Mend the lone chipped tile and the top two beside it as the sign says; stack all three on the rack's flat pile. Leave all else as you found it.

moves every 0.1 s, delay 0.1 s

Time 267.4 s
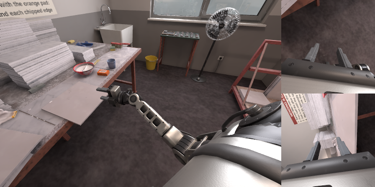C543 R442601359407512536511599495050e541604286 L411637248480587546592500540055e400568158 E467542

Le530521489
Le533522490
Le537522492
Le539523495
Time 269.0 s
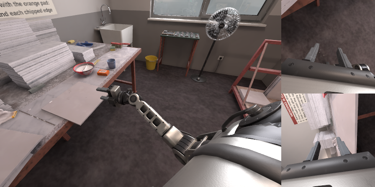C543 R442601359407512536511599495050e541604286 L411637248480587546592500540055e465598166 E467542

hold
hold
R500502500 L500502500
R500509500e499509499 L500508500e500509501
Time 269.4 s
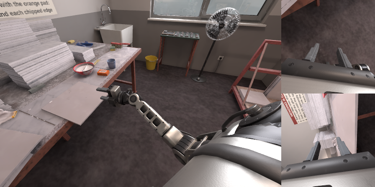C543 R442601359407512536511599495050e541604286 L411637248480587546592500540055e465598166 E467542

R500517500e499518499 L500517500e500518501
R500524500e500523499 L500523500e500523501
R500526500e501522499 L500526500e500522500
R500525500e501522499 L500525500e500521500
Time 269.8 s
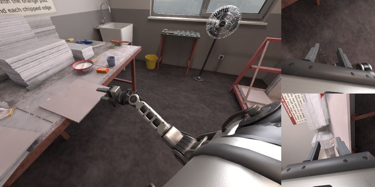C543 R442602359407512536511599495050e541603285 L411638248480587546592500540055e465597166 E467542

R500522500e500521500 L500523500e500521500
R500520500e500521500 L500520500e500521501
R500515500e500521500 L500515500e499521501
Re500513500 Le499513501
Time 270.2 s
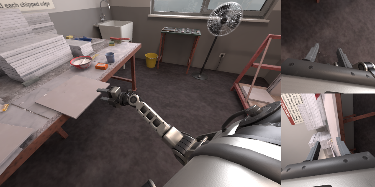C543 R442602359407512536511599495050e541603285 L411639248480587546592500540055e466597166 E467542

hold
hold
hold
hold
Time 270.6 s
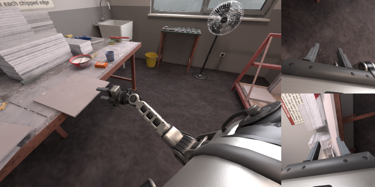C543 R442600359407512536511599495050e540604286 L411637248480587546592500540055e465598166 E467542

E498499
E482493
E452481
E421469
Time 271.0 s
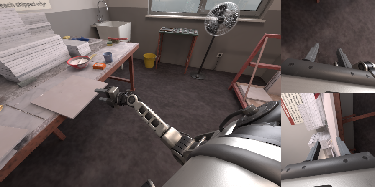C542 R437601356406512533511599496050e538604287 L410638245478587545590500543055e468598165 E465541

E401461
E402461
E424469
hold
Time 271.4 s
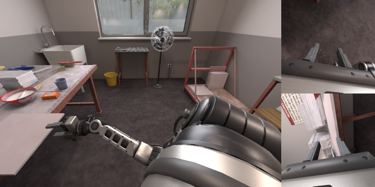C533 R393604322401512494512599500050e513607296 L410641209463587534567500574055e494602157 E442532

hold
hold
hold
hold
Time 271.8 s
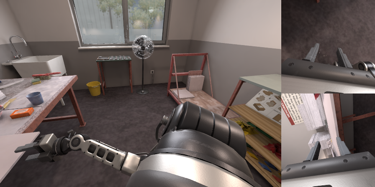C531 R384605310402512484512599502050e506608297 L413642199459587530559500581055e502603156 E436530

hold
hold
E506501
E528505
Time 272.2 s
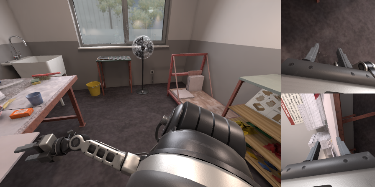C531 R384605310402512484512599502050e506608297 L413642199459587529559500581055e502603156 E436530

E560509
E593514
E617518
E625519
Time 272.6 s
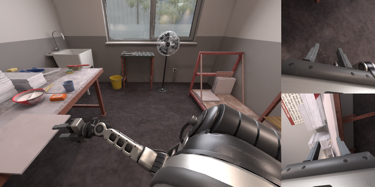C533 R409604338401512510512599498050e524608293 L408641223469587539578500563055e483602158 E451532

E617518
E592514
E557509
hold
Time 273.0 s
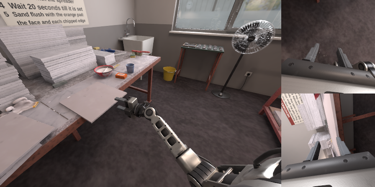C537 R465603366415512551510599494050e549606277 L415640262488587549597500524055e455600172 E476536

hold
hold
hold
hold
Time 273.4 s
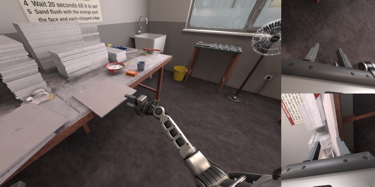C538 R478603368420512559509599493050e554606272 L419639270493587550599500514055e450600177 E482537

hold
R489514508
R477526517500501499500
R471521521
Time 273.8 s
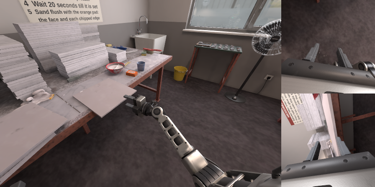C538 R475607371420512559510599492050e553605273 L419639270493587550599500514055e450600177 E482537

R472509521
R472504521
R472504522500500500500
R471503522
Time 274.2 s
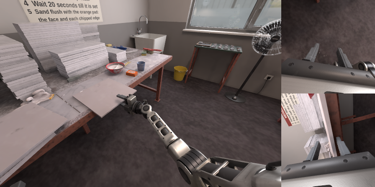C538 R463611380421512559510599493050e541601282 L419639270493587550599500514055e450600177 E482537

R473502521
R483502512
R495501504500500499474
R501496500
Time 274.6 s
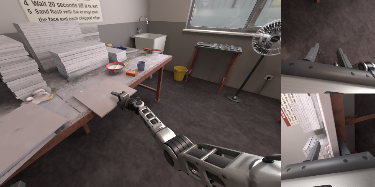C538 R454612387420512559510599493050e530592291 L419639270493587550599500514055e450600176 E482537

R501489500500500500461
R501481501
R501494500
R500494501
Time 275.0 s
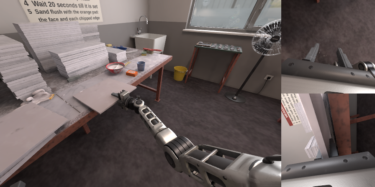C538 R454608386420510560508600494010e531593290 L419639270493587550599500514055e450600176 E482537

hold
hold
hold
hold
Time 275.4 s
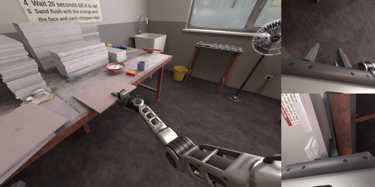C538 R454607386420511560509599493010e532593290 L419639270493587550599500514055e450600176 E482537

R498486502496499494500e505495508
R496475504493499490500
R495471504493499489500
R495466504493500490500
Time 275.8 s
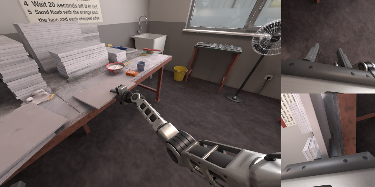C538 R452601387422522558518597487010e533591293 L419639270493586550599500514055e450600177 E482537

R494459505492500489500
R494454505493500490500
R496452504496500494500
R499448502499500498500
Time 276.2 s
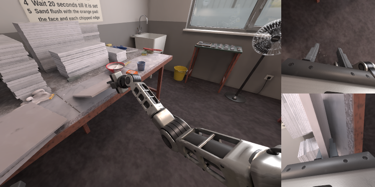C538 R450587389429545554536589473010e529583300 L419639270493587549599500514055e450600176 E482537

R505446500502500502500
R519450495505502506500
R535458489508503508500
R549470485507504507500
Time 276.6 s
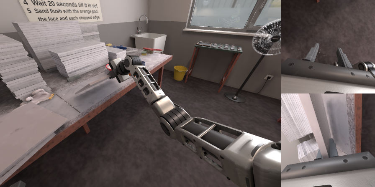C538 R457574387434555552543583466010e528575306 L419639270493587549599500514055e451600176 E482537

R554475483506505507500
R554475483507505507500
R553475482508504507500
R554475483508504507500
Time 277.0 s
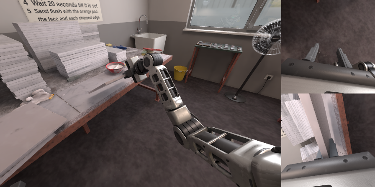C538 R480571380440557556542582461010e541584302 L419639270493587549599500514055e450600176 E482537

R555476483507505507500e536518484
R556478483507506506500e537516483
R555481482508505506500
R555485482508505505500
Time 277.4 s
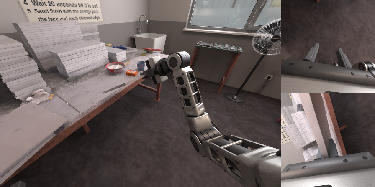C538 R504568373445558560539581457010e555589298 L419639270493587549599500514055e450600176 E482537

R555488483508505505500
R556492483508505505500
R556495483508505505500
R556496482507505504500
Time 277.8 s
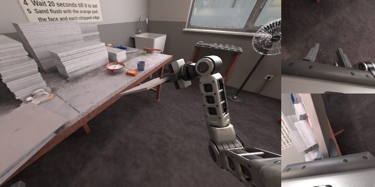C538 R528569365449559563536581454010e569593290 L419639270493587549599500514055e450600176 E482537

R557496482507506504500
R556497482508506504500
R556497483508506503500
R556497483508506503500
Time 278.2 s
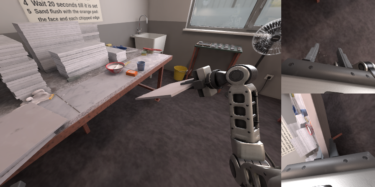C538 R552573357454560566534580450010e580596278 L419639270493587549599500514055e450600176 E482537

R553496484508506504500
R533493490
R511489497
R498486500
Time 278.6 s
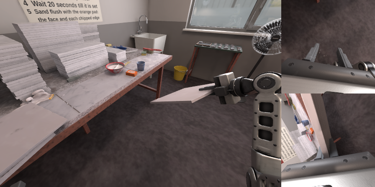C538 R570577352460562568531579446010e586597268 L419639270493587549599500514055e450600176 E482537

hold
hold
B501500495
B502500487
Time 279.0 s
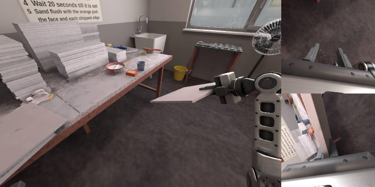C538 R570576352459561568531580448010e586597268 L419639270493587549599500514055e450600176 E482537

B503500477
B504500468
R500489499 L500500500 B505500459
R500489499510501505500 B506500451
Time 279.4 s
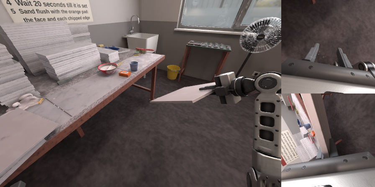C538 R570576352459561568531580448010e586597269 L419639270493587549599500514055e451600175 E482537

R500489499511501506500 B508499443
L500500499500501500500 B509499436
R499489500509500505500 B509499431
R499490500509500505500 L500499499 B509500427
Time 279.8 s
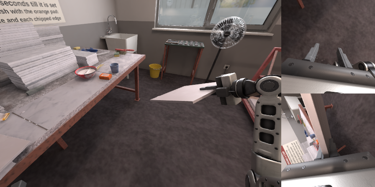C538 R570576352458558570529582450010e585598266 L419639270493587549599500514055e450600176 E482537

L500499499 B510500423
R499490499508500505500 B510499420
B511499418
R499489499508500505500 B511499418
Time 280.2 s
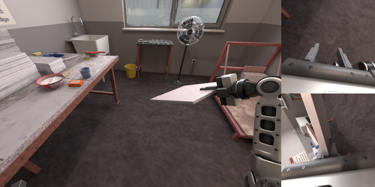C538 R571576352458556571528583451010e583599268 L419639270493587549599500513055e451600174 E482537

B511499419
B510499421
R498489500507500505500 B510499424
R498489500507500506500 B509500428
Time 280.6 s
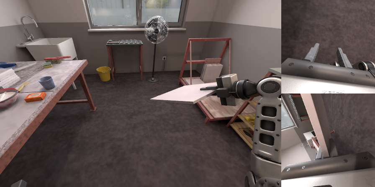C538 R571576352458556571528583451010e583599267 L419639270493587549599500513055e451600174 E482537

B508500433
R497489500507499505500 B508500439
B507499446
B506499454
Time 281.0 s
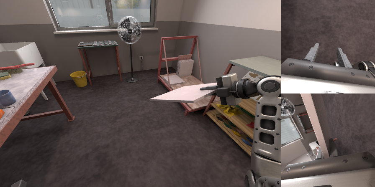C538 R570576352457557570527582450010e584599268 L419639270493587549599500513055e450600175 E482537

R498489500508500505500 B505500463
B504500472
L499500498 B502500481
R497489500 B501500490
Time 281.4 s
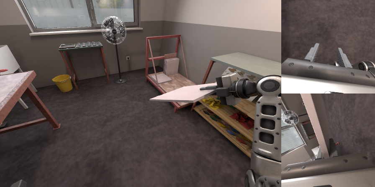C538 R570576352457557570527582449010e585598267 L419639270493587549599500513055e450600176 E482537

R497489500507499505500 B502500496
L499500499 B506500498
B511500496
B517500493
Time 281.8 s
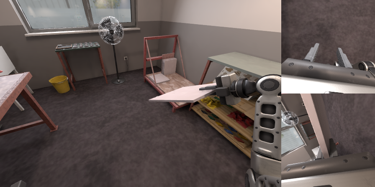C538 R570576352455558569527582449010e585598267 L419639270493587549599500513055e450600175 E482537

R499489501510501504500 B523500490
R499489501511501503500 B529500488
B534499486
R499489500509500504500 B538499483
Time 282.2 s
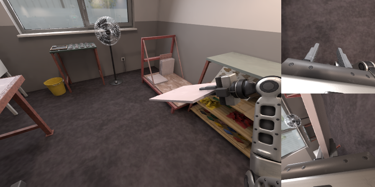C538 R570576352457556571527583451010e585599265 L419639270493587549599500513055e450600174 E482537

R498490500 B543499481
B548499480
R498490500508500504500 B552499478
B556499476
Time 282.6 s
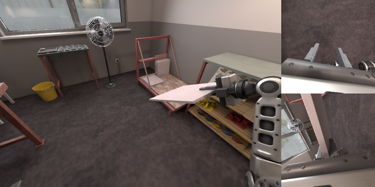C538 R570576352457556571528583452010e585599264 L419639270493587549599500513055e451600173 E482537

B560499475
R499489500509500504500 B563499474
R499489501 B566498472
B568498471
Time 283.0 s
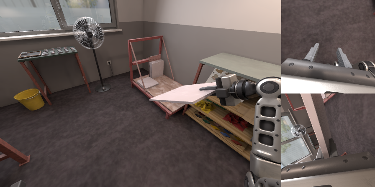C538 R570576352457555571528583452010e585599263 L419639270493587549599500513055e451600172 E482537

B570498470
B572498469
B574498469
B574498469
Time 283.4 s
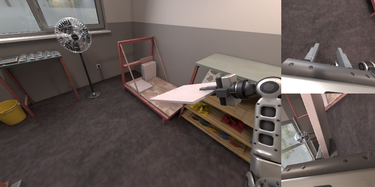C538 R570576352457555571528583452010e585599263 L419639270493587549599500513055e451600172 E482537

B574498468
B575498468
B575498469
B573498469
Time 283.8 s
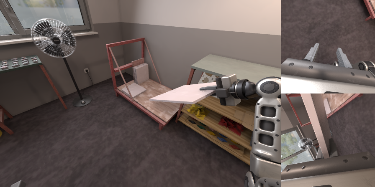C538 R570576352457555571528583452010e585599263 L419639270493587549599500513055e451600172 E482537

B571498469
B570498470
B568498472
B566498473
